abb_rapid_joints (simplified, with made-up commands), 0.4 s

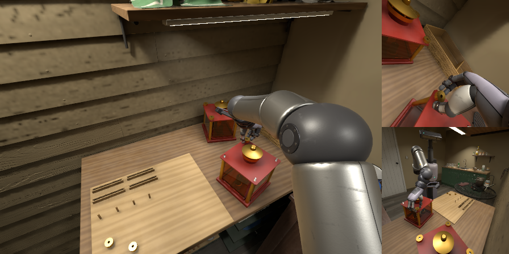R joints 133 2 4 72 -48 -50 85, 625 -229 156, -1 0 -100, 55 -84 0, 24, tips 13 19 104, 21 56 105, 4 57 105, -8 34 50. Torso joints 738. Base. Camera 138 -2 594, 79 -2 -61, -2 -100 0
MoveAbsJ [132.9,2.4,4.0,72.1,-48.3,-50.3,85.4], v10, fine, tool0;
g_MoveTo 24.5;
Set_thumb [12.5,19.0,104.5];
Set_index [21.0,55.5,105.0];
Set_middle [4.5,56.5,105.5];
Set_ring [-8.0,33.7,50.4];
Set_torso [737.9];
Set_base [0.0,0.0,0.0];

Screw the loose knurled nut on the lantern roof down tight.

MoveAbsJ [135.7,30.7,21.8,81.9,-59.0,-31.1,27.5], v300, fine, tool0;
g_MoveTo 31.1;
Set_thumb [12.5,16.3,104.4];
Set_index [20.5,60.5,105.0];
Set_middle [5.5,60.8,105.5];
Set_ring [-8.0,33.8,54.3];
Set_torso [737.1];
Set_base [0.0,-0.1,0.0];
